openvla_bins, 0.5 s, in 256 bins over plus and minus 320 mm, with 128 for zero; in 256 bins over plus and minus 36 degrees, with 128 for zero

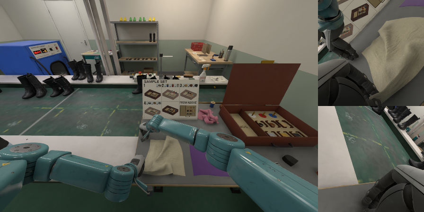R -86 195 681, 1 80 60, -62 -47 63, 5, tips 13 36 125, 21 57 125, 4 56 125. L -88 312 504, 0 80 60, -9 60 -80, 0, tips 16 -43 123, 22 -58 126, 4 -57 125. Base. Head 0 37. Camera 581, 0 -80 -60

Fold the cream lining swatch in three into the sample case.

124 128 128 128 128 128 12 129 128 128 128 128 128 128 128 128 124 129 128 128 128 128 0 128 128 128 128 128 128 128 128 128 128 128 128 128 128
